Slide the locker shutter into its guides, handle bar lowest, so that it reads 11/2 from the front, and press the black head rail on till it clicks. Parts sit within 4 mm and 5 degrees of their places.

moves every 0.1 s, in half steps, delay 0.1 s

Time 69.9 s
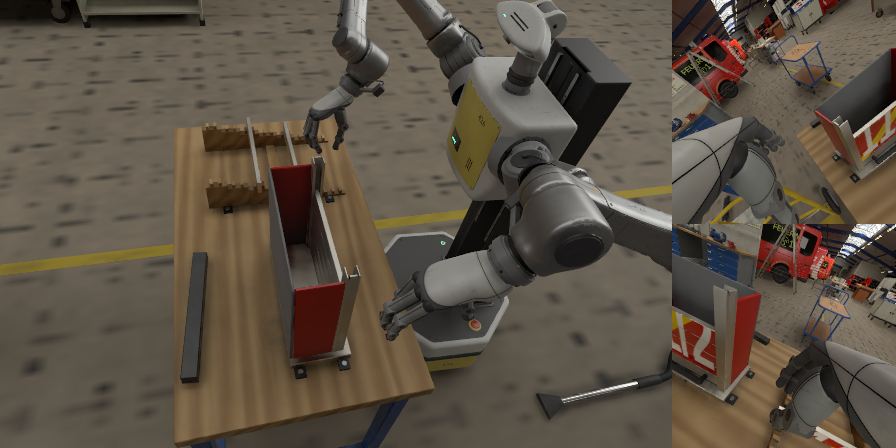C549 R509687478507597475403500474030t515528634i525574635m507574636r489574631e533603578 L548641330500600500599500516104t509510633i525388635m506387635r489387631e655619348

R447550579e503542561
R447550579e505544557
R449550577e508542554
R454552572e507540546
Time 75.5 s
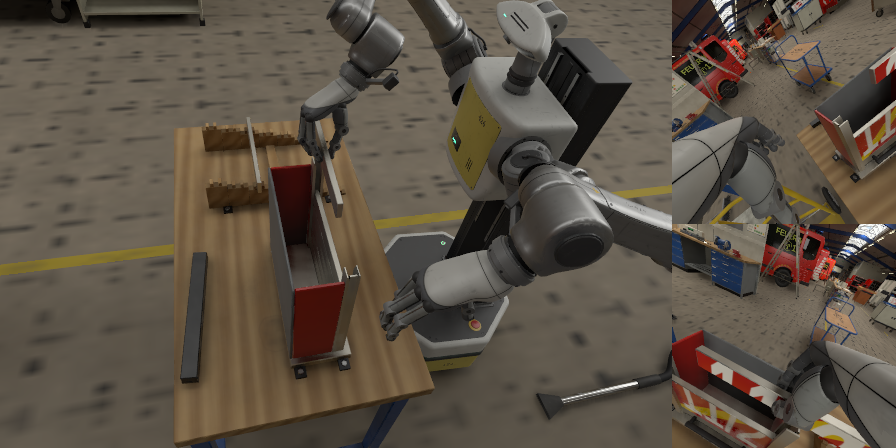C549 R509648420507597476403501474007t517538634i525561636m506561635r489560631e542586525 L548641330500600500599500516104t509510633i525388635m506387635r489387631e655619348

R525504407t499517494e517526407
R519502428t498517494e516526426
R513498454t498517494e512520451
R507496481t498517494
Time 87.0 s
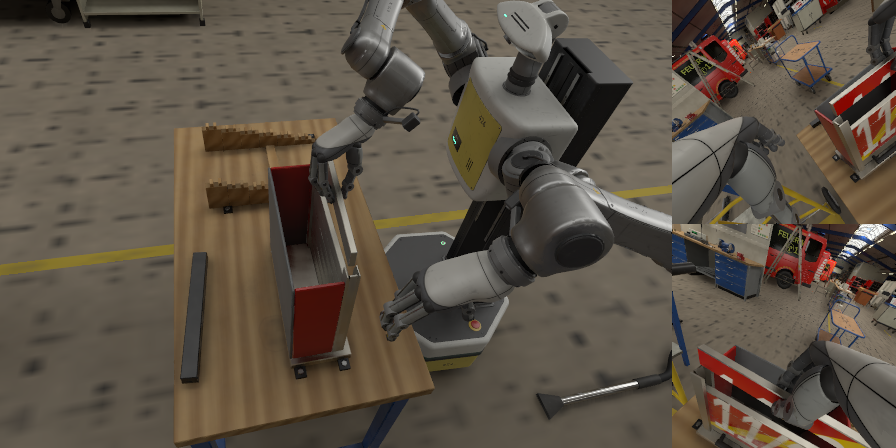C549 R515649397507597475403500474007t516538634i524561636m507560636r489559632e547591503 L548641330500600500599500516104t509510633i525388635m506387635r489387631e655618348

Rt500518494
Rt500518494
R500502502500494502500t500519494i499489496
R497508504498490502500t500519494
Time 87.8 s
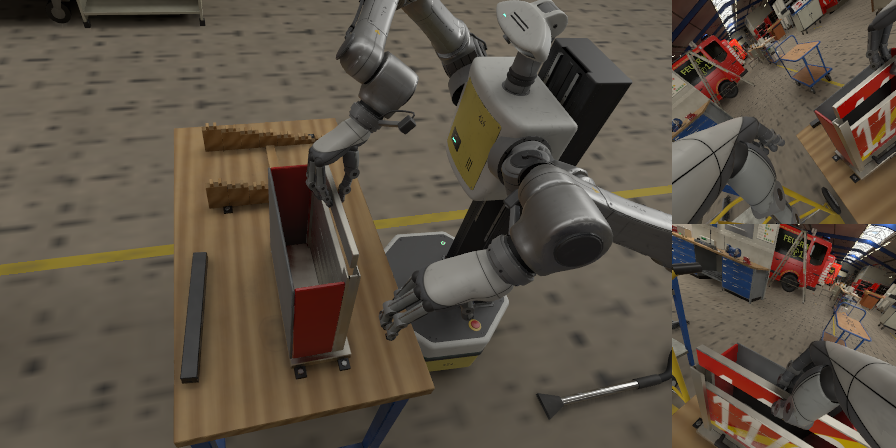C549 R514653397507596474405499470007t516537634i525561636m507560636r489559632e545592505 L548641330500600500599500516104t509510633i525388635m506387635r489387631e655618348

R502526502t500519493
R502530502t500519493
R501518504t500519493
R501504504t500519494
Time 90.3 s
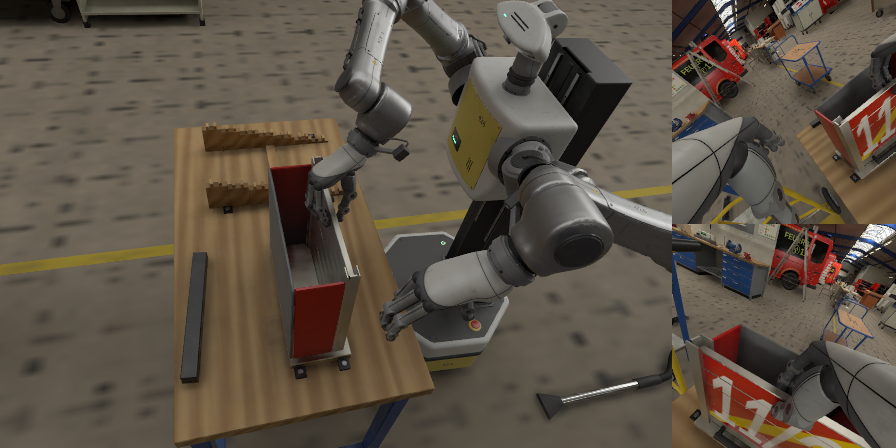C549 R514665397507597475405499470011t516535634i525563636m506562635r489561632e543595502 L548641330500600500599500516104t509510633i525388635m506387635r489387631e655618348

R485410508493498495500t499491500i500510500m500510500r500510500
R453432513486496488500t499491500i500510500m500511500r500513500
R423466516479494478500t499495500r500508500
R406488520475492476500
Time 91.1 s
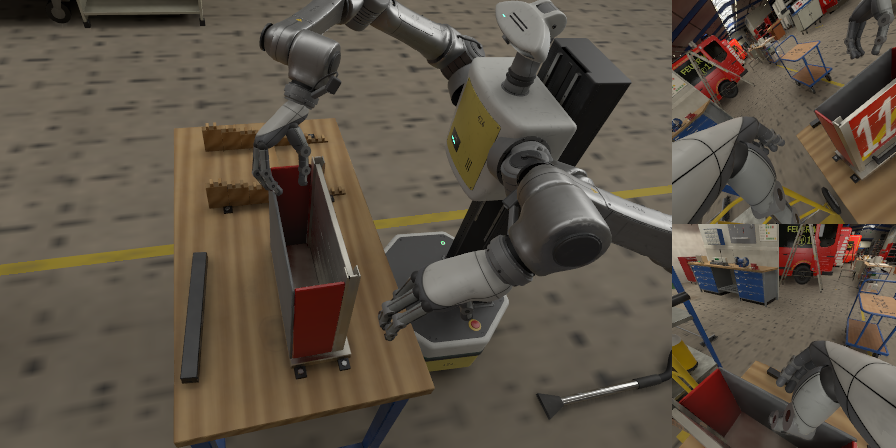C549 R491648401530585456408513462034t514525634i525576636m506576635r489576632e526610516 L548641330500600500599500516104t509510633i525388635m506387635r489387631e655619348

R495498503496500497500
R502498502
hold
hold
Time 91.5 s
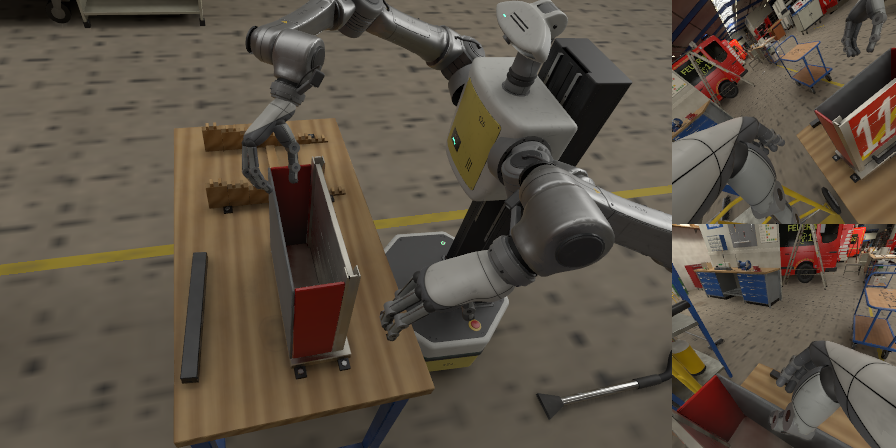C549 R488648401533582453409514460034t514525634i525576636m506576635r489576632e524614517 L548641330500600500599500516104t509510633i525388635m506387635r489387631e655619348

hold
Ri500502500
Rt499492501i500511502m501506501r500495497
Rt497480502i501524502m501518502r499477484
Rt495470500i500527500m501529501r500469465
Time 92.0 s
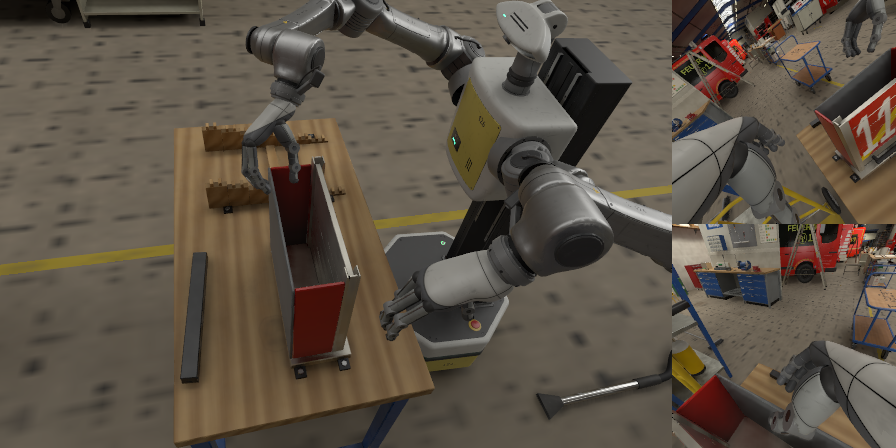C549 R488648401533582453409514461043t514521635i525583637m507579636r489573630e524614517 L548641330500600500599500516104t509510633i525388635m506387635r489387631e655619348

Rt496473497i500524497m500530499r501474450
Ri500514497r502490457
Rr501499476
hold
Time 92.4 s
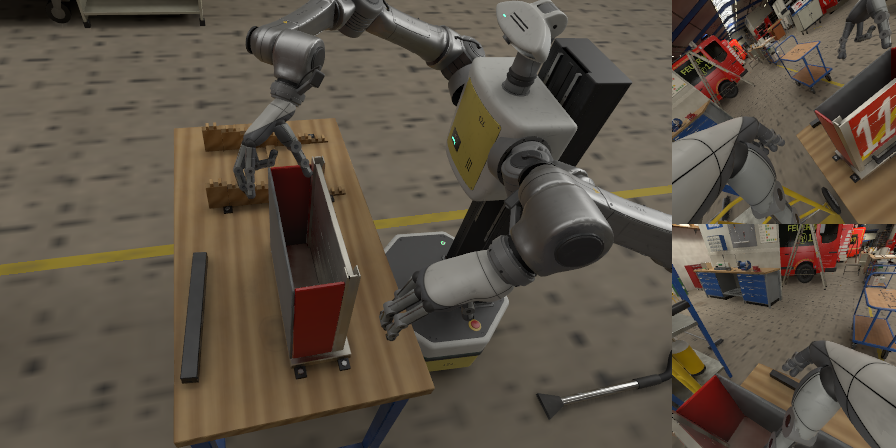C549 R488648401533582453409514461104t509491633i526611635m507612636r490543573e524614517 L548641330500600500599500516104t509510633i525388635m506387635r489387631e655619348

Rt500499500i500501500r500500498
B504500505
B514499517
B527498534
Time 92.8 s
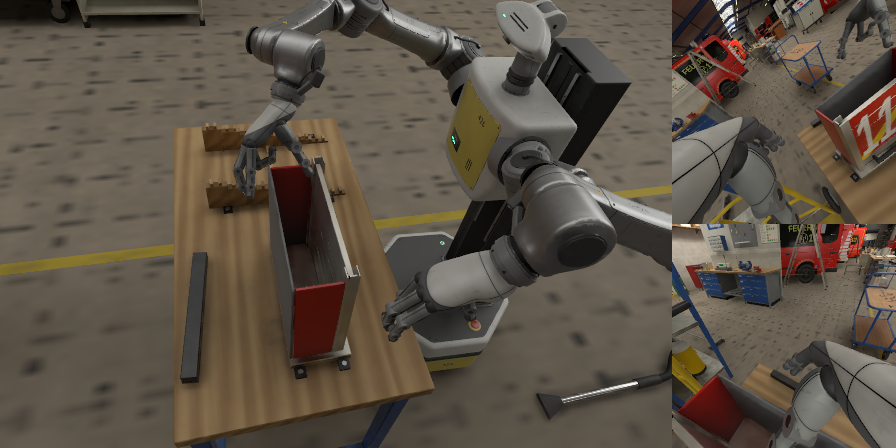C549 R488647399533582453410514459104t509490633i526613635m507612636r490543572e523614517 L550641329500600500599500517104t509510633i525388635m506387635r489387631e655619348

B537497547
B541497552
B539497548
B530498538
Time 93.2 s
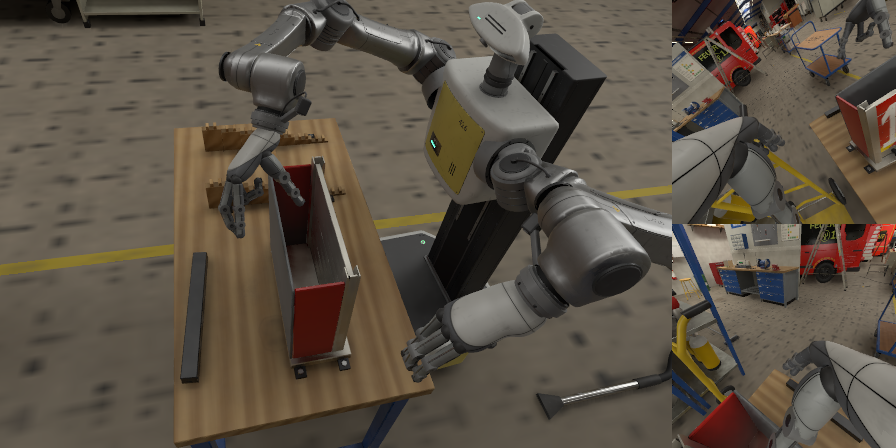C549 R485648377540582459416514447104t509490633i526612635m507612636r490543572e506615500 L556641316501600500595499531104t509510633i525388635m506387635r489387631e659619350

B516499522
hold
hold
hold
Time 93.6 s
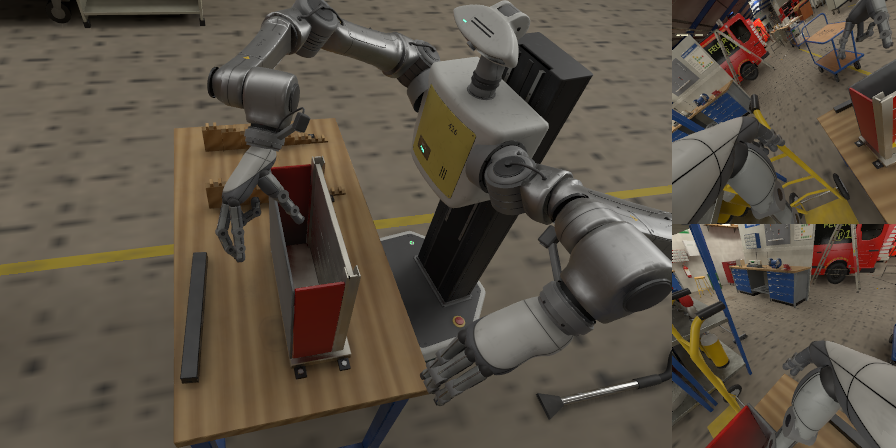C549 R487647368542582461419514443104t509490633i526612635m507612636r490543572e497613490 L561641312500600500593500536104t509510633i525388635m506387635r489387631e662618352

hold
hold
hold
hold
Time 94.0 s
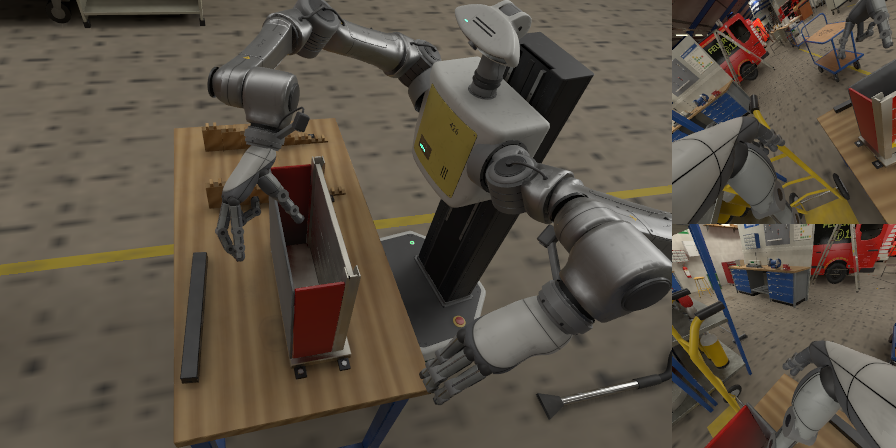C549 R486648368542582461419514443104t509490633i526612635m507612636r490543572e498614490 L560641311500600500593500536104t509510633i525388635m506387635r489387631e661619352

hold
hold
hold
R486510508500502500500t501506501i500497501m500497500
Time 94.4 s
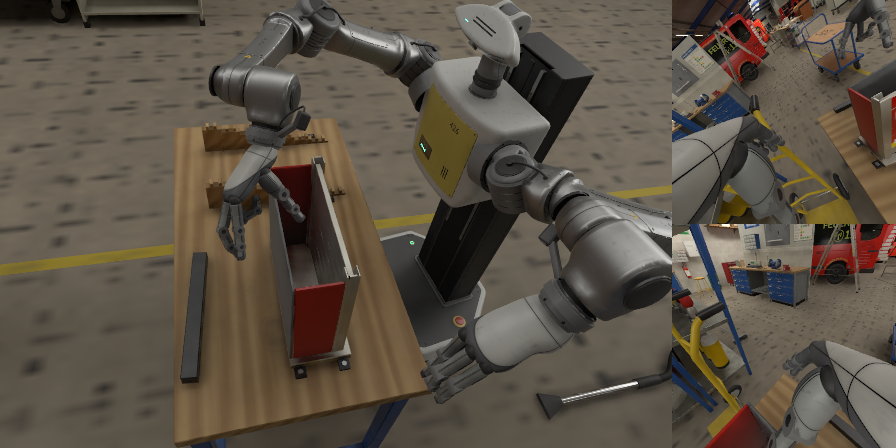C549 R486648369542582461419514443104t509490633i526612635m507612636r490543572e498614490 L560641312500600500593500536104t509510633i525388635m506387635r489387631e661619352

R469524514500504500500t501509501i500493501m500493500
R448540523500508500500t502511501i500490501m500490500
R429554529500510500500t502511500i500490500m500489500
R422560530500510500500t501508500i500491499m500489500
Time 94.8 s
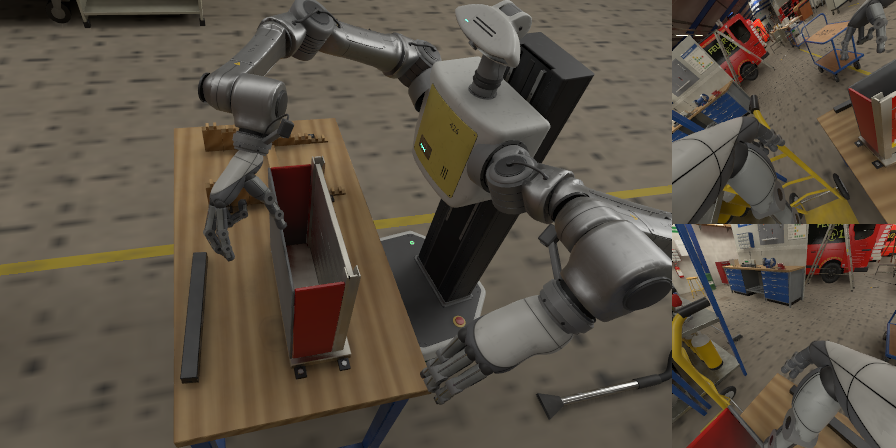C549 R478655371540582459417514446087t510500634i526603636m507604636r490543572e495617492 L560641312500600500593500536104t509510633i525388635m506387635r489387631e661619352

R422562530499510502500t500502499i500493499m500496499
R423562528499510502500t500502500i500498500m500496500
R423560528500512500500m500499500
R422560530500512500500t500508500i500497500m500495500r500501498
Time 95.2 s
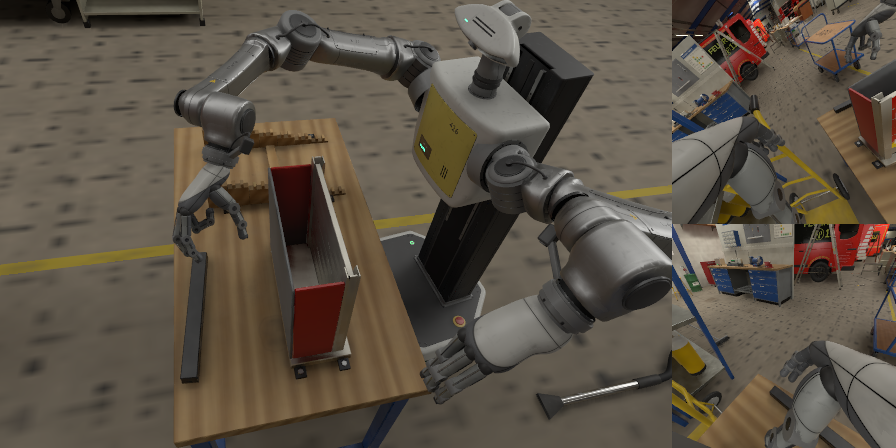C549 R460669377537582456413514452074t511506634i525596636m507596635r490543572e489626495 L560641312500600500593500536104t509510633i525388635m506387635r489387631e661619352

R422562530499512502500t500501500i500501500m500499500r500501500
R429568529499510502500t500507500i500497500m500496500r500500499
R437574525499510502500t500497500i500500499m500501500r500500501
R452584518i500499500
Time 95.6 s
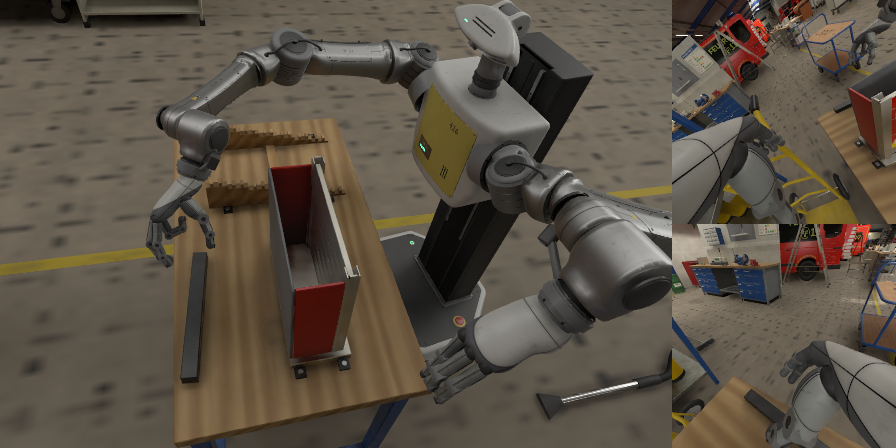C549 R443684383533582454410514460066t512511634i525595636m507593635r490544571e485638497 L560641312500600500593500536104t509510633i525388635m506387635r489387631e661619352

R469594514500504500500
R484600509500504500500
R496602505
R503602503
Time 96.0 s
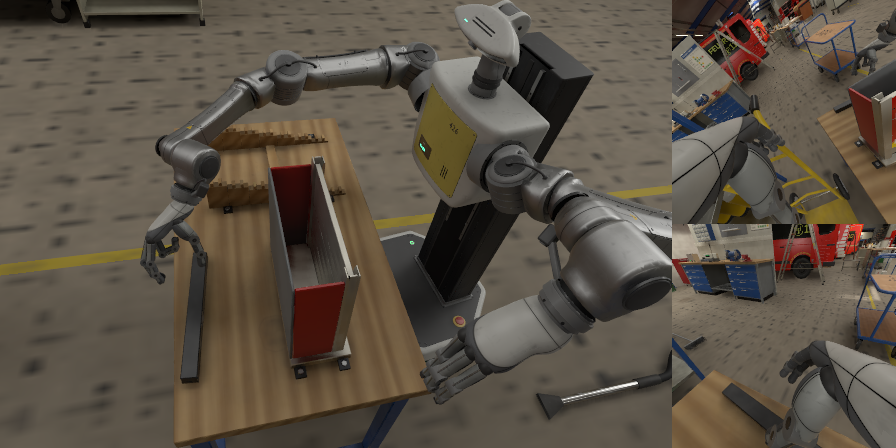C549 R436705385532582453408514462071t512508634i525595636m507594635r489544571e483651496 L560641312500600500593500536104t509510633i525388635m506387635r489387631e661619352

R501596503
R501576503
R503552503
R503522503
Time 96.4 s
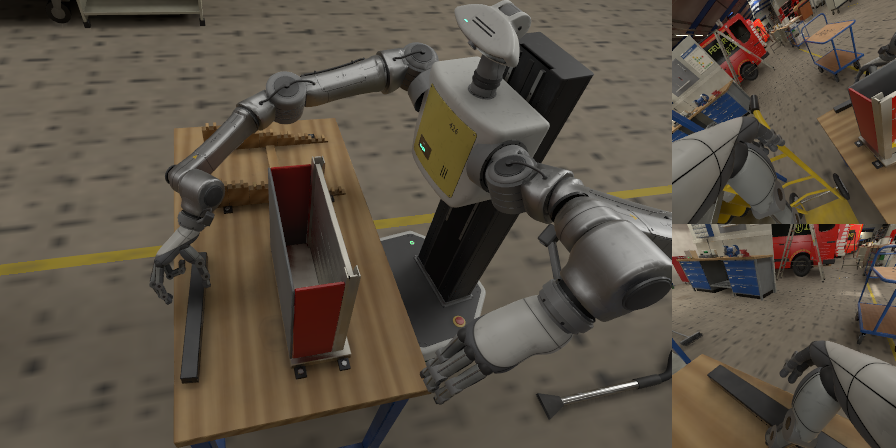C549 R436725385532582453408514462071t512507634i525595636m507594635r489544571e484664495 L560641312500600500593500536104t509510633i525388635m506387635r489387631e661619352

hold
hold
hold
R502508501t500501500m500498500
R504522501t501505500i500496500m500495500
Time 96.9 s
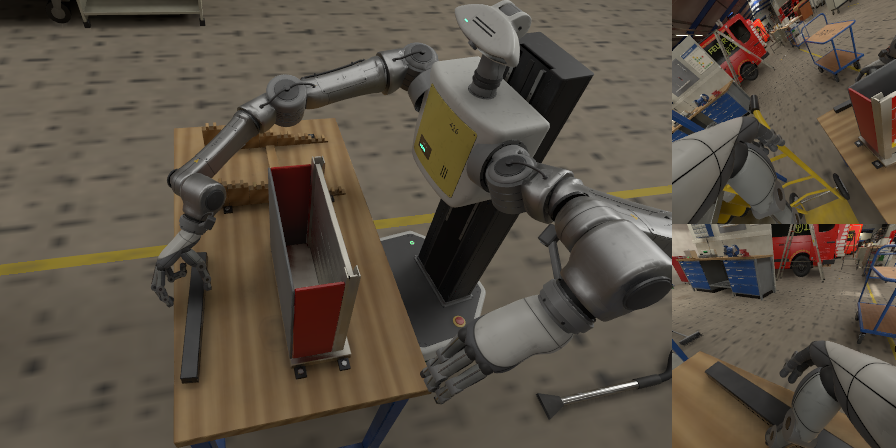C549 R436727385532582453408514463071t512507634i525595636m507594635r489544571e485667494 L560641312500600500593500536104t509510633i525388635m506387635r489387631e661619352

R504530501
R501532503m500495500
R504532501t501504500i500496500m500495500
R504524501t501504500i500496500m500495500
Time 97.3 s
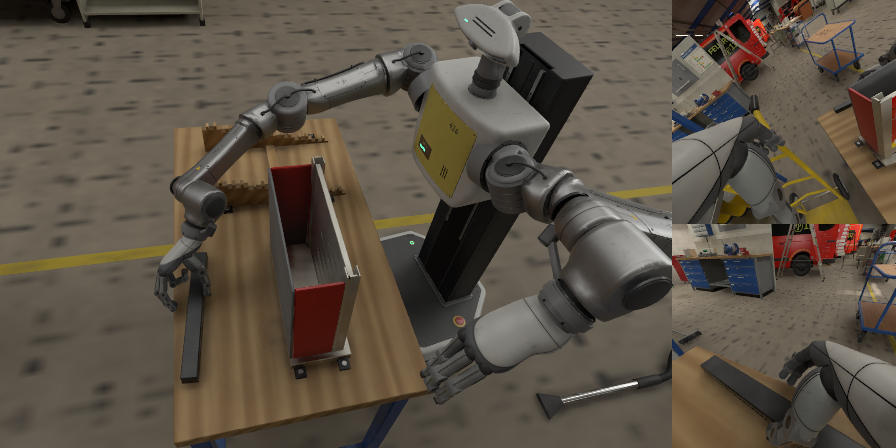C549 R436733384532582453408514462062t512512634i525591636m507589635r489544571e486671493 L560641312500600500593500536104t509510633i525388635m506387635r489387631e661619352

R503512503t501504500i500496500m500495500
Rt500499500i500495500m500495500
Ri500495500
Ri500495500m499495501
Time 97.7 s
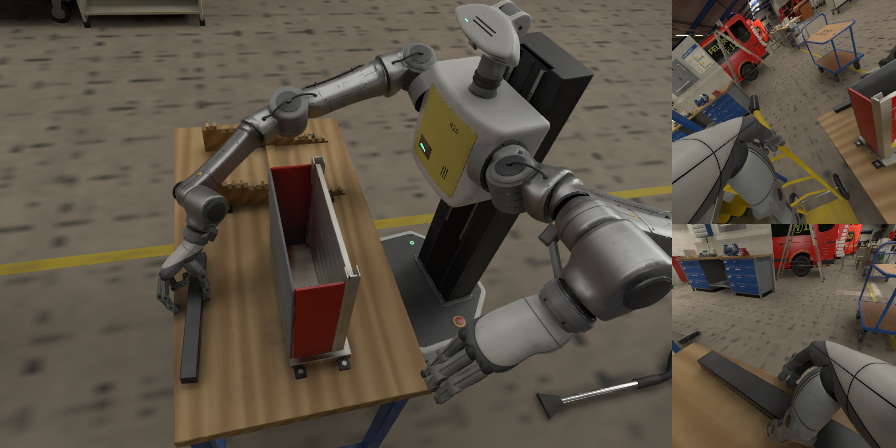C549 R436736384531582452408513463054t513515634i525586636m508584635r489544571e486674492 L561641312500600500593500536104t509510633i525388635m506387635r489387631e661619352

Ri500494500
Ri500494500m499496501
Ri500494500m499495500
Ri500494500m499495500
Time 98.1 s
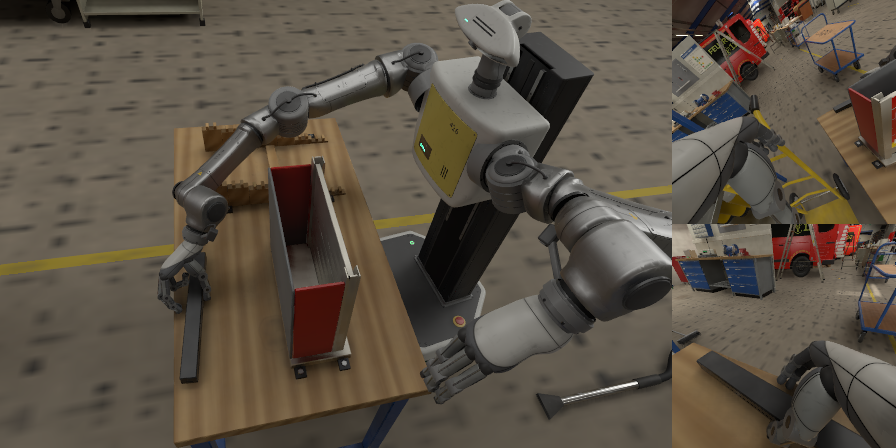C549 R436736384531582452408513463051t512513634i525579636m508581635r489544571e486674492 L560641312500600500593500536104t509510633i525388635m506387635r489387631e661619352

Ri500494500m499495500
Ri500494500m499495500
Ri500494500m500495500
Ri500494499m500496500
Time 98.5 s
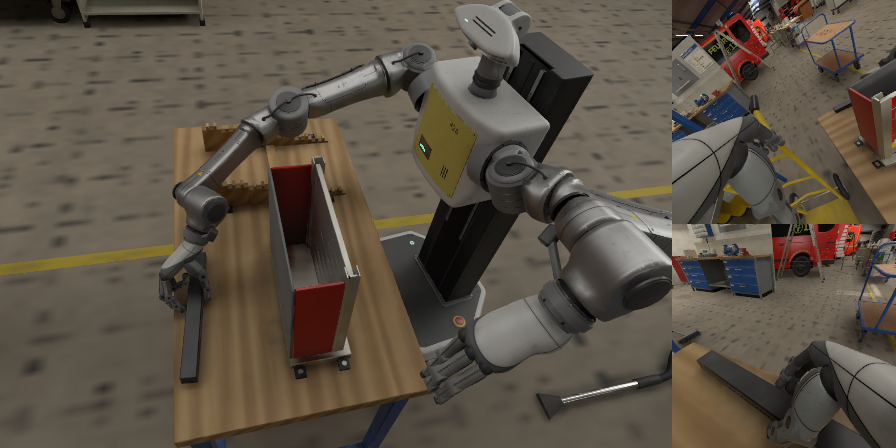C549 R436736384531582452408513463044t512513634i525572636m507576635r489544571e486674492 L560641312500600500593500536104t509510633i525388635m506387635r489387631e661619352

Ri500493499m500496500
Ri500499500m499496501
Rm499496501
Rm500496501
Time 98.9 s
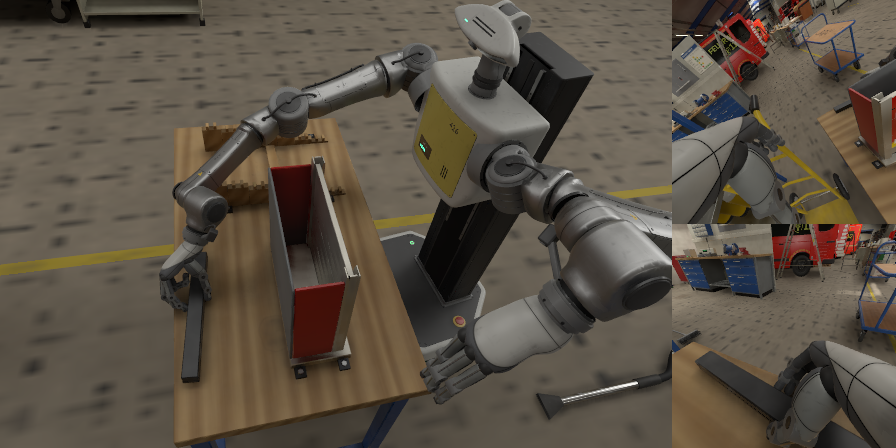C549 R436736384531582452408513463040t512512634i526566636m507571635r489544571e486674492 L560641312500600500593500536104t509510633i525388635m506387635r489387631e661619352

Rm500495500
Rm500495500
Rm500495500
Rm500495500
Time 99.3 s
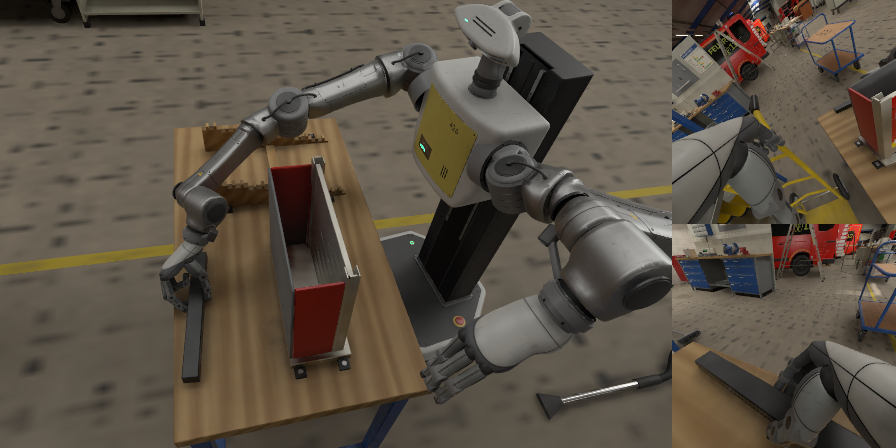C549 R436736384531582452408513463037t512512634i526567636m507565635r489544571e487674492 L560641312500600500593500536104t509510633i525388635m506387635r489387631e661619352

Rt501506500i500498500m499500500
Rt502522497i499491497m499494496r500500498
Rt504539492i497483494m499487493r500500497
R503496503t505547485i496478490m499480489r500500497
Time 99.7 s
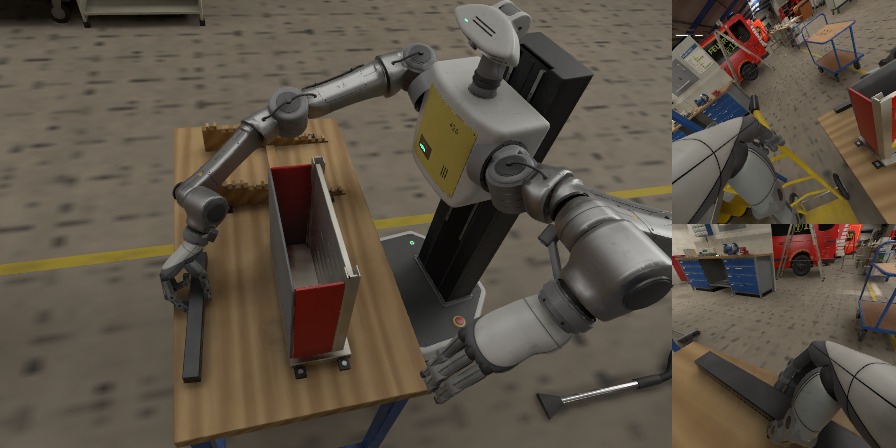C549 R436736384531582452408513463034t513515634i526566636m507563635r489544571e487674492 L560641312500600500593500536104t509510633i525388635m506387635r489387631e661619352

R503480503t504541488i497481492m499482491r500500497
R503456503t503538489r500500497
R509422504t503539489i498480492r500500497e488442510
R515396506t503542486i496478491m498479488r500500497e487416517
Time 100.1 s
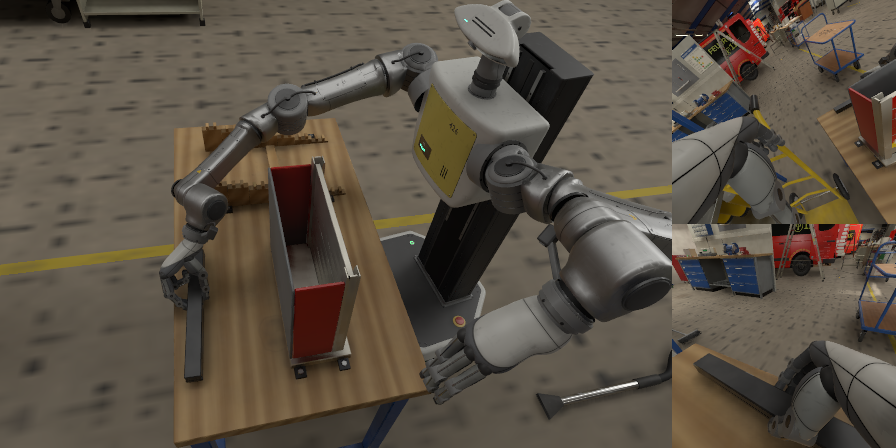C549 R437733384532582453408514463030t513518634i525566635m507564635r490544567e486671493 L560641312500600500593500536104t509510633i525388635m506387635r489387631e661619352

R526390510t503542486r500501497e488412521 Le494496498
R536392512t503542486r500501497
R538396512t503542486r500501497
R537394510t503542486i499477490
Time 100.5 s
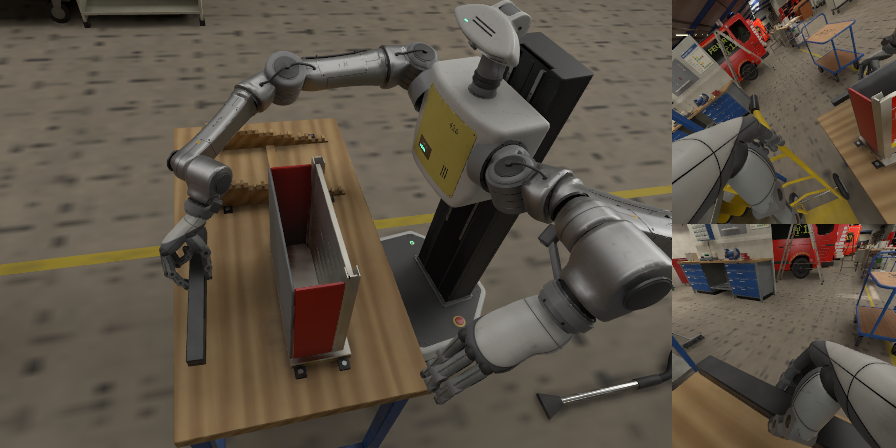C549 R442711386531582452408513463030t513519634i523566636m506564635r489545563e482651499 L560641312500600500593500536104t509510633i525388635m506387635r489387631e662618352

R539394510t503542486r499501498
R541394511t502542486
R541394511t502542487i497478491r500501499
R538394512t502542487
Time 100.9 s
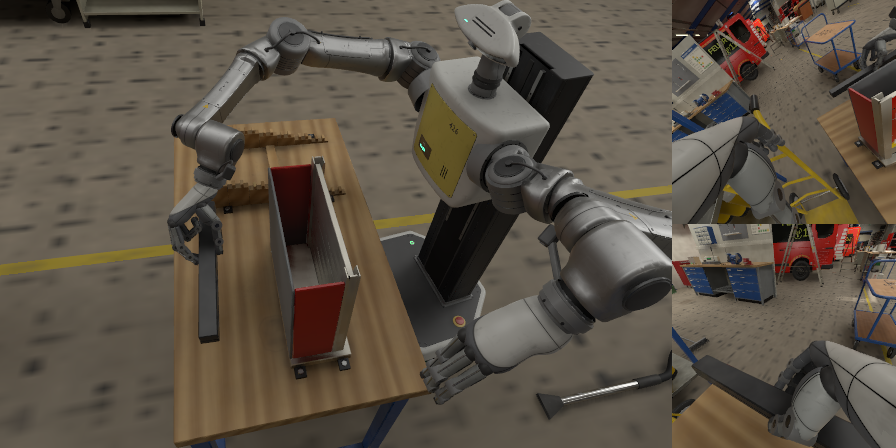C549 R450688387531582452408513463030t513518634i525566636m506564635r489546560e484633504 L560641312500600500593500536104t509510633i525388635m506387635r489387631e661618352

R538394512t502542486e518438509
R539394510t502542486e522440509
R541396511t502542486e522446509
R546402513t501542486e522448510
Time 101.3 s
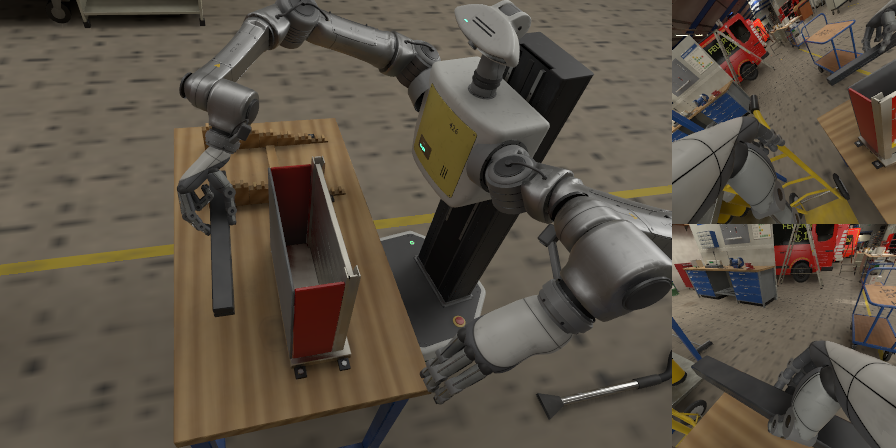C549 R458666390531582452408513463030t513518634i526566636m506564635r489546560e488618508 L560641312500600500593500536104t509510633i525388635m506387635r489387631e661618352

R564420518t501542486e523446517
R583440523498500499500t501542486e527444525
R597466526497500501500t501542486e529444530
R604488529497500501500t501542486e530448528
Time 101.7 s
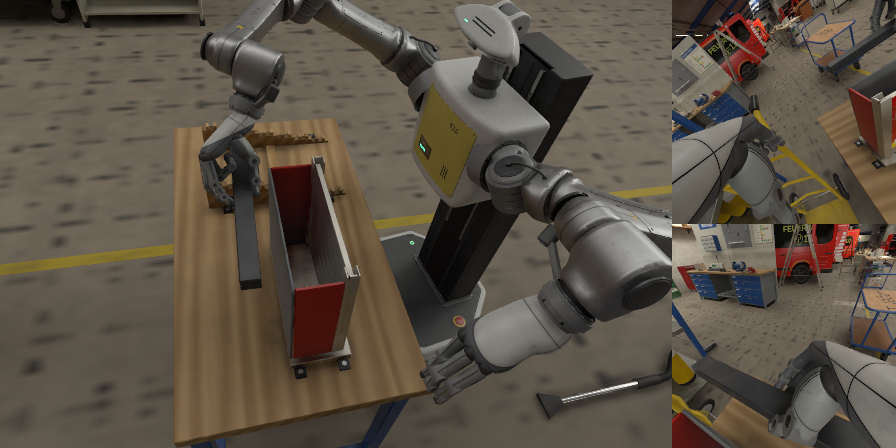C549 R472649393531582452408513463030t513518634i526566636m506564635r489546560e494604514 L560641312500600500593500536104t509510633i525388635m506387635r489387631e661618352

R606498530497500501500t501542486e532450523
R605500527t501542486e536450518
R605500527498500499500t500542486e541450511
R601502528498500499500t500542486e541454509
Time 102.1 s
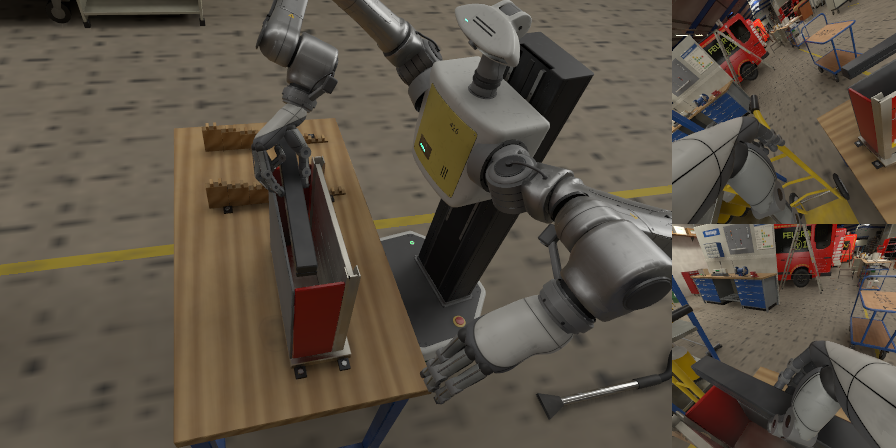C549 R494648398530581450408511463030t513518634i526566636m506564635r489546560e502592520 L560641312500600500593500536104t509510633i525388635m506387635r489387631e661618352

R573510521498498499500t500542486e530470501
R542518514t500542486e515488495
R516514508t500542486e503500493
Rt500542486e498504495
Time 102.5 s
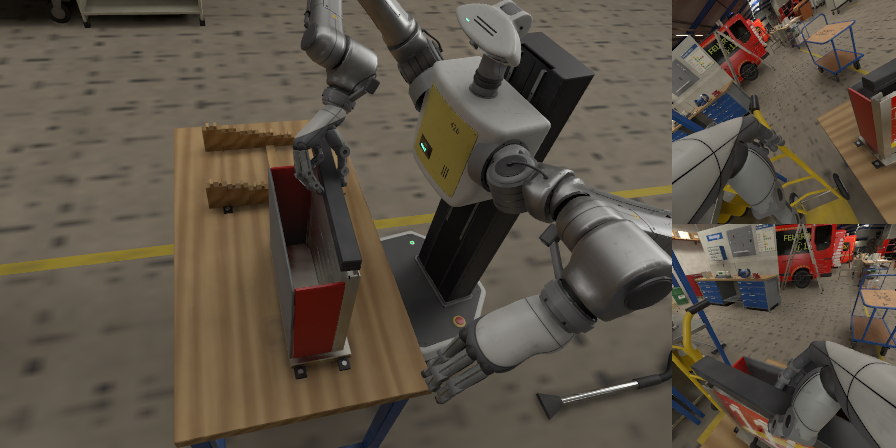C549 R511650402530580448408510463030t513518634i526566636m506564635r489546560e509584521 L561641312500600500593500536104t509510633i525388635m506387635r489387631e661618352

R501498503500500500500t500542486
Rt499542486
Rt499542486
R501498503t499542486
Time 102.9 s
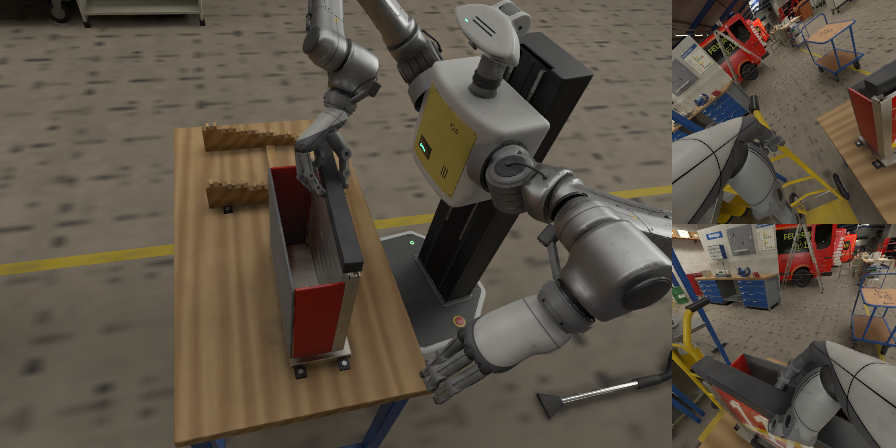C549 R511651403530580448408511463030t513518634i526566636m506564635r489546560e509584521 L560641312500600500593500536104t509510633i525388635m506387635r489387631e661618352

R499504502500496500500t499542486
R498508499501492503500t499542486
R500510500t499542486
R501512503500498500500t499542486
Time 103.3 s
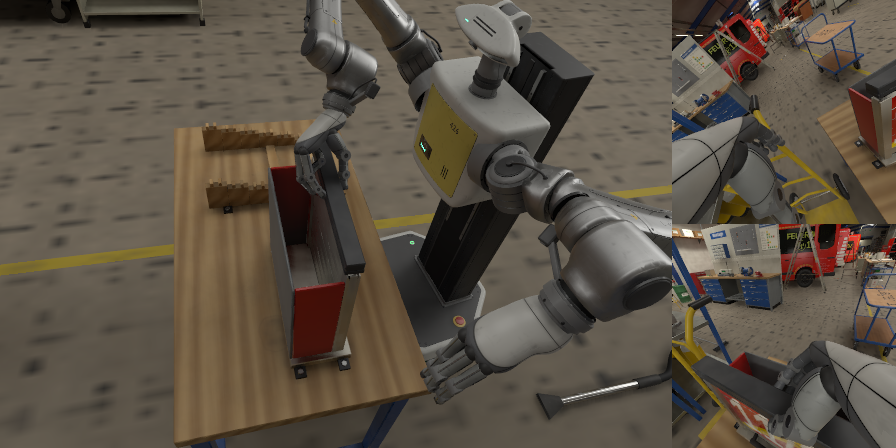C549 R511652402531581450409510460030t513518634i526566636m506564635r489546560e508585521 L560641312500600500593500536104t509510633i525388635m506387635r489387631e661618352

R503514503t499542486
R501514503t498542486
R500514504t498542486
R500512504t498542486
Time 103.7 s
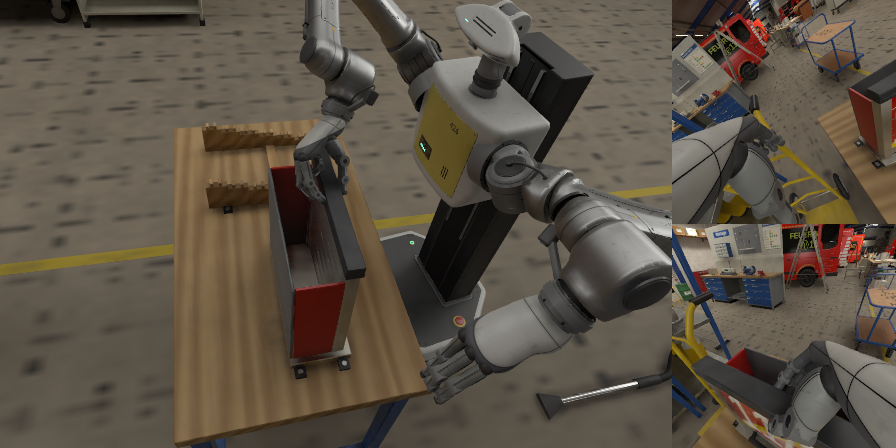C549 R511656402531581450409510460030t513518634i526566636m506564635r489546560e507586520 L560641312500600500593500536104t509510633i525388635m506387635r489387631e661618352

R500506504t498542486
Rt498542486
R503498503t498542486
Rt498542486i496479491
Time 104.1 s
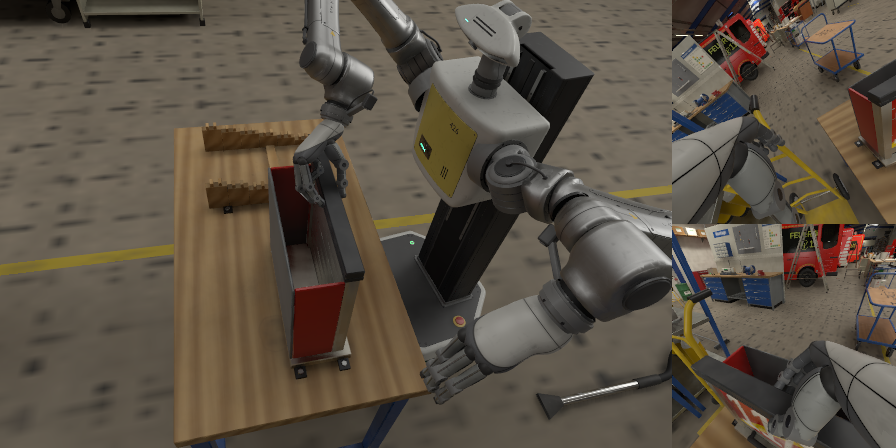C549 R511658402531581450409510460030t513518634i526566636m506564635r489546560e507586519 L560641312500600500593500536104t509510633i525388635m506387635r489387631e661618352

R501498503t497542486
R501506503t497542486i497479491
R501514503t497542486
R501520503t497542486
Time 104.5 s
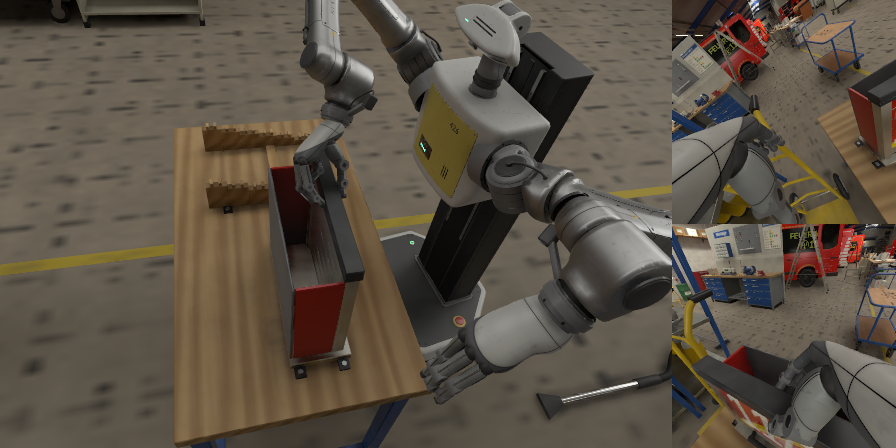C549 R511658402531581450409510459030t513518634i524566635m506564635r489546560e507586519 L560641312500600500593500536104t509510633i525388635m506387635r489387631e661618352

R501528503t497542486
R501534503t505544485m499481489
R503538503t505544486m499481490
R503538503t505544486
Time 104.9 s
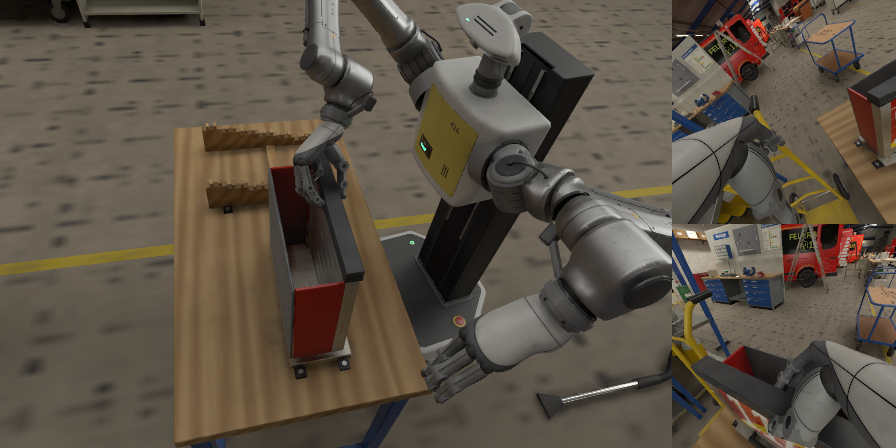C549 R511659402531580449409510460030t513518633i526565635m505563634r489546560e507587519 L561641312500600500593500536104t509510633i525388635m506387635r489387631e661618352

Rt505544486
Rt505544486m506483492
Rt505544486
R503532503t505544486m503482491
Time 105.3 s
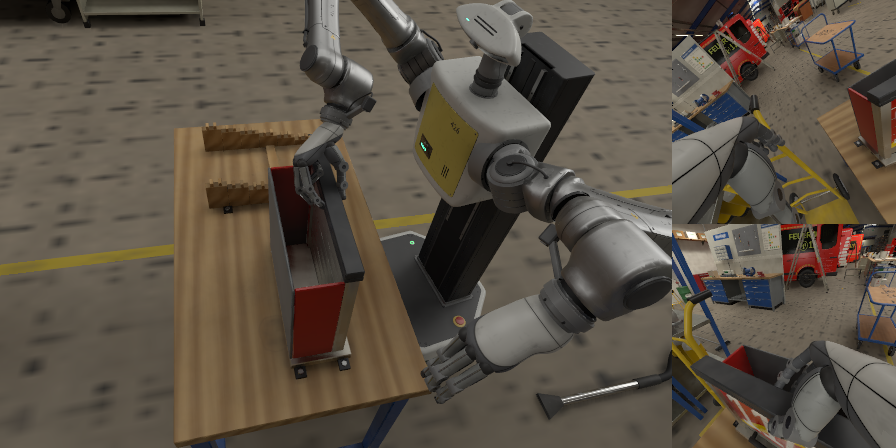C549 R511659402532580449409510460029t513518633i526565635m503563634r489546560e506587519 L561641312500600500593500536104t509510633i525388635m506387635r489387631e661618352

R504518501t505544486
R504506500t505544486
R504496501t505544486
R504488501t505544486
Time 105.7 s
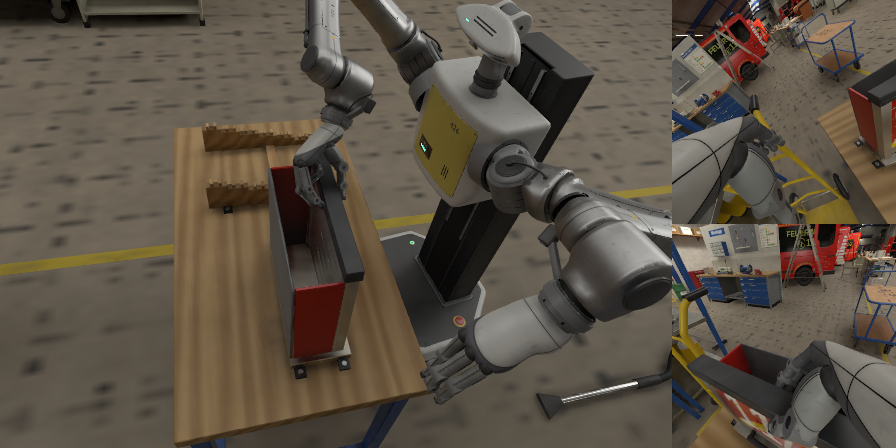C549 R511660402531581450408511461030t513518634i526565635m511564635r489546560e507587518 L560641312500600500593500536104t509510633i525388635m506387635r489387631e661618352

R504486501t505544486
Rt505544486
Rt505544486
Rt505544486
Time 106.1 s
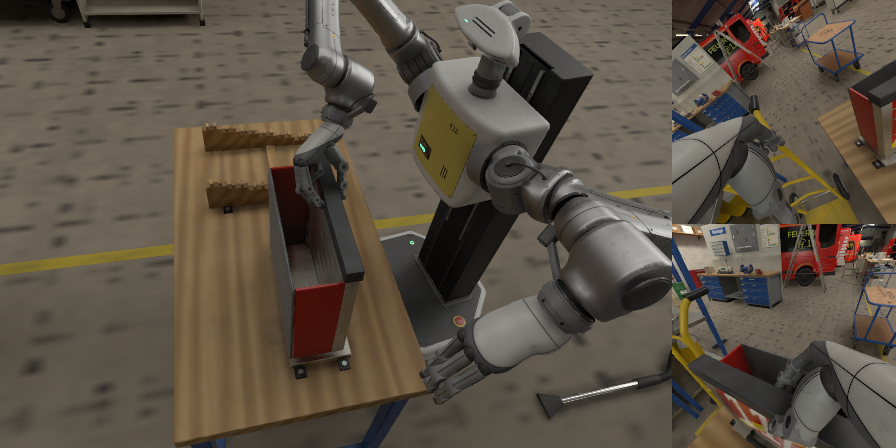C549 R511659402530581450409510461030t513518634i526565635m511564635r489546560e507586519 L560641312500600500593500536104t509510633i525388635m506387635r489387631e661618352

Rt503533492i497485494m496484492
Rt501512498i499495498m498495498
R502490501t500499500i500501500m500501500
hold
Ri500501500m501501500
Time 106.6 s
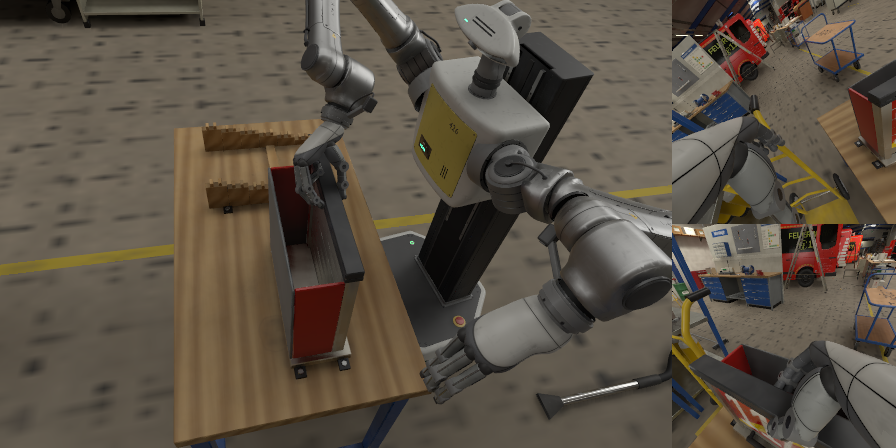C549 R511659402531581450409510460034t513516634i526566635m510565635r489546560e507586519 L560641312500600500593500536104t509510633i525388635m506387635r489387631e661618352

Rt500500499m501501500
Rt500498499i500502499m501503499
Rt500497500i500509500m500509500r500499503
Rt499497501i500516500m498515500r500499506
